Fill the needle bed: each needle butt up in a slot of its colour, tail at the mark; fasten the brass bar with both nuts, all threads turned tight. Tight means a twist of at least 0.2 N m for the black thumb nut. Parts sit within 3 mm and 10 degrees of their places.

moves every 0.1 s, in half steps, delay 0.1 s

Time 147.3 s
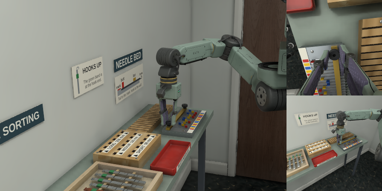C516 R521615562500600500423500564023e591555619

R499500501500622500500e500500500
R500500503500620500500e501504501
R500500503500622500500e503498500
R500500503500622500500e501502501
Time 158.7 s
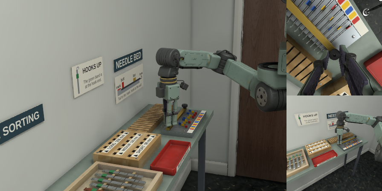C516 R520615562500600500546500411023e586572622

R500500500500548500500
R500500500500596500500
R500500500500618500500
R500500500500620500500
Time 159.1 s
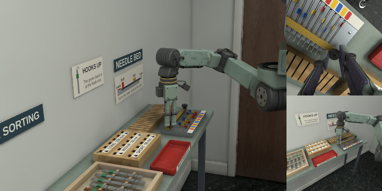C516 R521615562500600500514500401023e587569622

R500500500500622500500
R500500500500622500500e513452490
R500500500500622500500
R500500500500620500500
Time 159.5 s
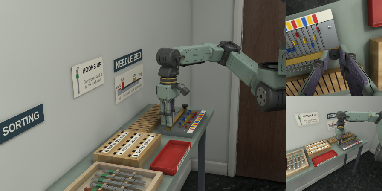C516 R521615562500600500426499433023e590558620

R499500501500622500500e503484494
R499500501500620500500e499500499
R499500501500622500500e496506501
R499500501500622500500e499498499
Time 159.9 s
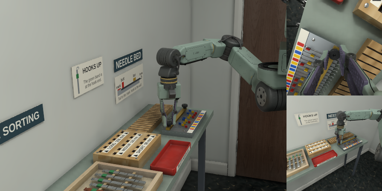C516 R521615562500600500401500514023e591555619

R499500501500622500500e499504501
R499500501500622500500
R499500501499620499500e500498500
R499500501500620500500e501496499
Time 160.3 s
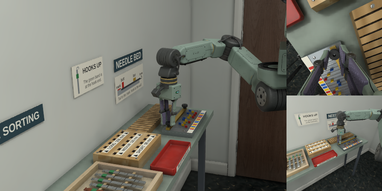C516 R521615562500600500447500585023e591554619

R499500501500620500500e500506503
R500500503500622500500e503496500
R500500503500622500500e500506503
R500500503500622500500e500506503
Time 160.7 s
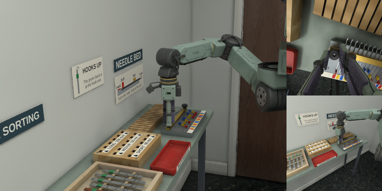C516 R521615562500600500530500595023e591554619

R500500503500622500500e500508503
R500500503500622500500e503492497
R500500503500622500500e500502500
R500500503500622500500
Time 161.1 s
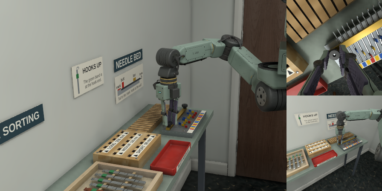C516 R520615562500600500588500548023e591555619

R501500501500620500500e507472490
R501500501500616500510e509472492
R501500501500570500508
R501500501500530500500
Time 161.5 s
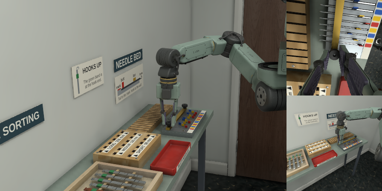C516 R521615562500600500591500458025e592550618

hold
hold
hold
hold
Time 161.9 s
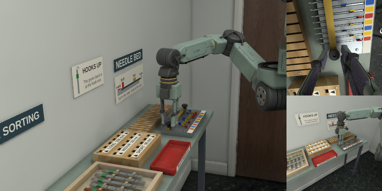C516 R521615562500600500588500453031e592550618

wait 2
R500500500500450500500e490528507
R500500500500402500500
R500500500500380500500
R500500500501380501500
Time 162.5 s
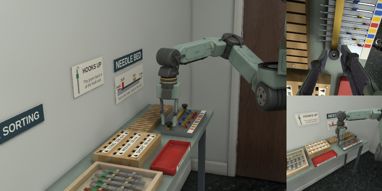C516 R521615562500600499600500496031e590557620

R500500500501380501500e483548508
R500500500500378500500
R499500501501380499500
R500500500501382499500
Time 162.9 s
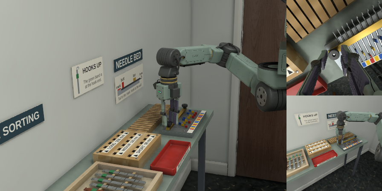C516 R521615562500600499568501574031e588566622

R500500500500378500500e497506500
R500502500500380500500
R500500500500378500500e503494500
R499500499500380500500e501498501
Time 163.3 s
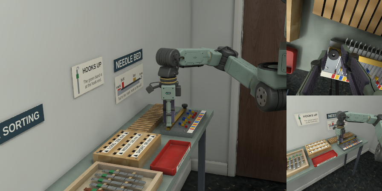C516 R521615562500600500487500599031e587568622

R500500500500380500500e504494501
R500500500500378500500e503494500
R500500500500380500500
R500500500500380500500e501500501
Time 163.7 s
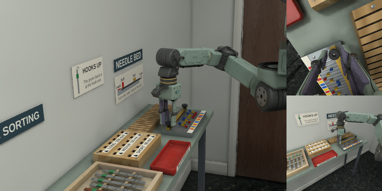C516 R520615562500600500416500554031e587568622

R500502500500380500500e500500500
R501500501500380500500e503496500
R500500500500378500500e503496500
R500500500500378500500
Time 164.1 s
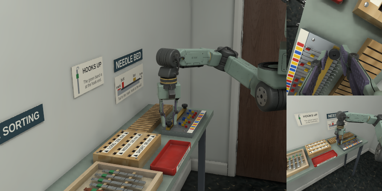C516 R521615562500600500405500469031e587567622

R500500500500382500500e500500500
R500500500500380500500e500500500
R500500500500380500500e500500500
R500500500500380500500e499500499
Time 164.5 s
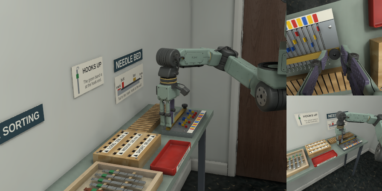C516 R521615562500600500462500408031e587568622

R500500500500380500500
R500500500500386500469
R500502500500426500500
hold
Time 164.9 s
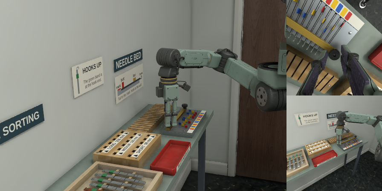C516 R521615562500600500534500406030e586571622

hold
hold
hold
hold
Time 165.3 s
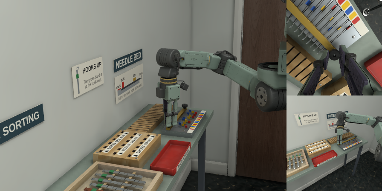C516 R521615562500600500546500411023e586572622

hold
R500500500500548500500e506476497
R500500500500596500500
R500500500500616500500
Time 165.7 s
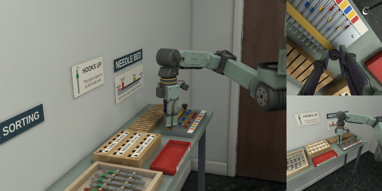C516 R521615562500600500524500403023e587568622

R499500501500620500500
R499500501500622500500
R499500501500620500500
R499500501500622500500
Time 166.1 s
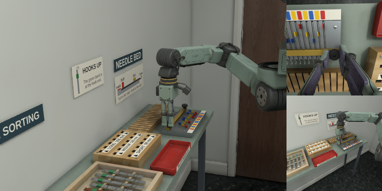C516 R521615562500600500442500419023e589560621

R499500501500620500500
R499500501500622500500e504484496
R499500501500620500500e501496499
R499500501500622500500e497504500
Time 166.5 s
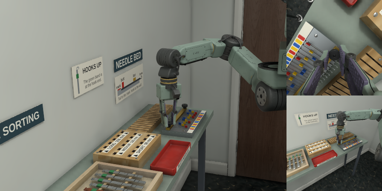C516 R521615562500600500400500491023e591555619

R499500501500622500500e500498500
R500500503500622500500e499504501
R500500503500622500500
R500500503500620500500e500502500
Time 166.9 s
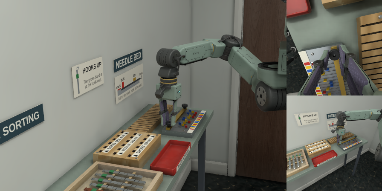C516 R521615562500600500430500571023e591554619

R500500503500622500500
R500500503499622499500e499506501
R500500503500622500500e501496499
R500498503500622500500e497510503
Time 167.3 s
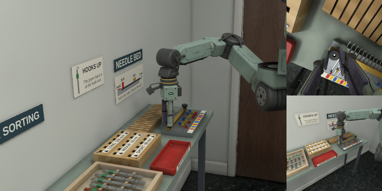C516 R520615562500600500509500600023e591554619

R501498501500622500500e501498499
R501498501500620500500e500506503
R501498501500622500500e501496499
R501498501500622500500e500506503
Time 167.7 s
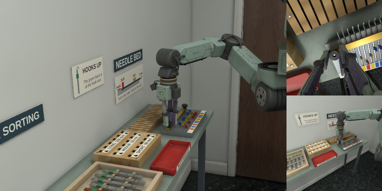C516 R520615562500600500582500557023e591555619

R501498501500620500500
R501498501500620500500e509472492
R501498501500614500510e509474492
R500498500500574500508
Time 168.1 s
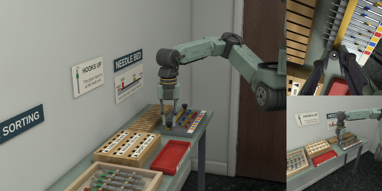C516 R520615562500600500597500474023e592551618

hold
hold
R500498500500500500500
hold
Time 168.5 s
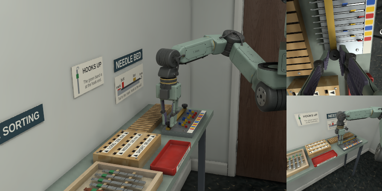C516 R521615562500600500589500454023e592550618

hold
hold
hold
hold
R500500500500452500500e494528511
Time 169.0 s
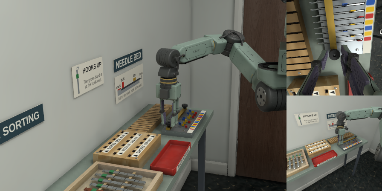C516 R521615562500600500588500453031e592550617

R500500500500402500500
R500502500500380500500
R500502500500380500500
R500500500500380500500
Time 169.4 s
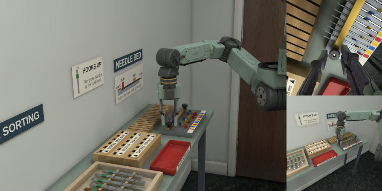C516 R520615562500600500596500529031e590560620

R500500500500382500500e486546508
R500500500500378500500
R500502500500380500500
R500500500500380500500e497506500
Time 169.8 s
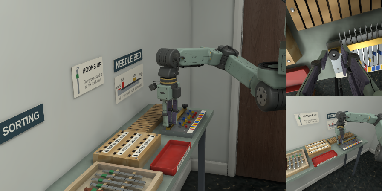C516 R521615562500600500540500592031e587569622

R500500500501380501500
R500500500501378501500e501492499
R500500500500380500500e503494500
R500500500500380500500
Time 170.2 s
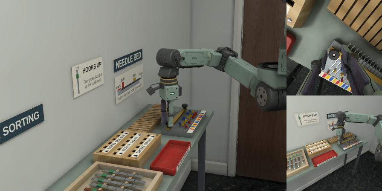C516 R520615562500600500456500590031e587568622

R500500500500378500500e500500500
R500500500500378500500
R501500501500378500500e503488497
R500502500500378500500e501496499
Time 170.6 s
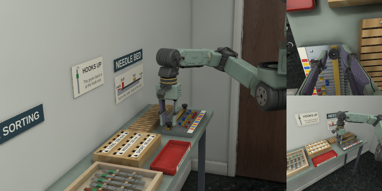C516 R521615562500600500403500524031e587569622

R500500500500378500500e499498499
R500498500500380500500e500498500
R500500500500382500500
R500500500501380501500e500500500
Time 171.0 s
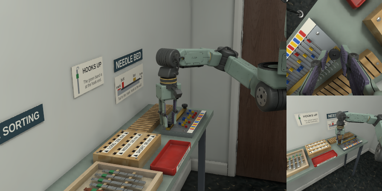C516 R521615562500600500420500441031e587569622

R500500500500380500500e499498499
R500500500500378500500e501492499
R500500500500380500500e501494499
R500500500500380500500
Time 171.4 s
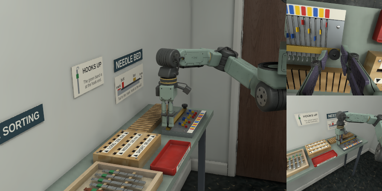C516 R521615562500600500493500400031e587568622

R500500500500388500469
R500502500500428500500
R500500500
hold
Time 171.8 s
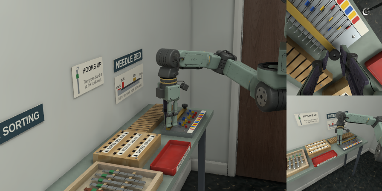C516 R521615562500600500546500411024e586572622

hold
hold
hold
hold
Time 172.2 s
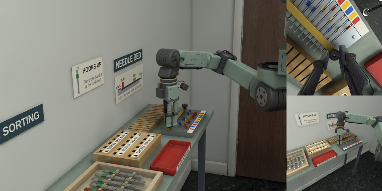C516 R521615562500600500545500411023e586572622

R500498500500546500500
R500500500500592500500e511464497
R500500500500612500500
R499500501500614500500
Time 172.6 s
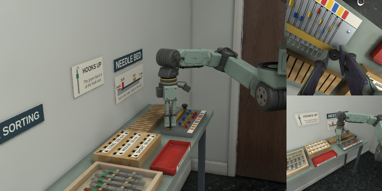C516 R521615562500600500495500400023e587566622

R499500501500614500500
R499500501500616500500
R499500501501614501500
R499500501501616501500
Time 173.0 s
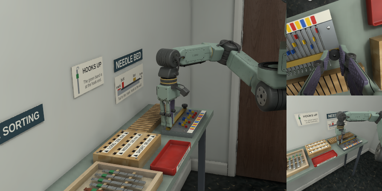C516 R521615562500600500424500436023e590559620

R499500501500616500500e506480494
R499500501500612500500e501490496
R499500501500616500500e501496499
R500500503500616500500e501496499
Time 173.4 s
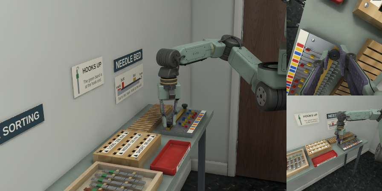C516 R521615562500600500401500513023e591555619

R500500503500616500500e500502500
R500500503501614499500e497502500
R500498503501614499500e496506501
R500498503500614500500e501502501
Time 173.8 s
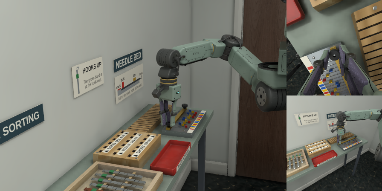C516 R520615562500600500443500582023e590555619

R500498503500614500500e503492497
R500498503500614500500e500500500
R500498503500616500500e500500500
R500500503500618500500e499504501
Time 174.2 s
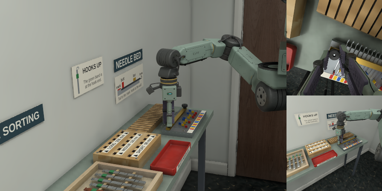C516 R521615562500600500520500598024e591555619

R500500503500618500500
R501500501501614499500e497502500
R500500503501600499500
R500500503500588500500e501496499
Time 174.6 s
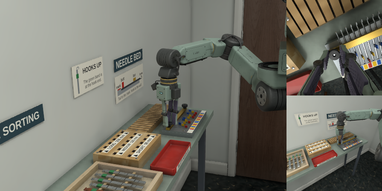C516 R520615562500600500584500555024e591555619

R501500501500582500500e500508503
R501500501500578500500e500508503
R500500500500580500500
R501500501500580500500
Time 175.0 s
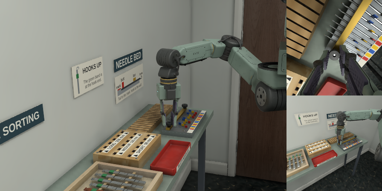C516 R520615562499600500600501501024e591554619

R500500500501580499500
R501500501499574499500e503486494
R500500500500546500500e499506501
R500500500500518500500
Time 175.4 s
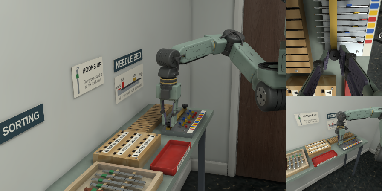C516 R521615562500600500590500455024e592551618

hold
hold
R500500500500502500510
hold
hold
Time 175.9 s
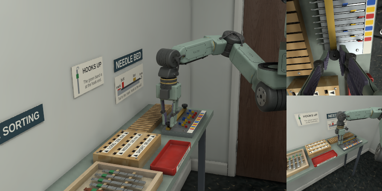C516 R521615562500600500588500453026e592551618

hold
R500492500
R500476500
R503454500
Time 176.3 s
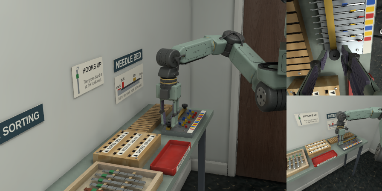C516 R521614562500600500588500453033e592550617

R506432497
R518422493
R537426486
R553436479e533478496
